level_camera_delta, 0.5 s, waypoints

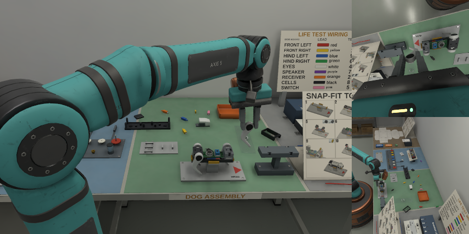R 225 403 682, 13 99 0, -99 13 -3, 28. Camera 616, 0 48 87, 100 0 0

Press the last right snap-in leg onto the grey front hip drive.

R454580499500500501494
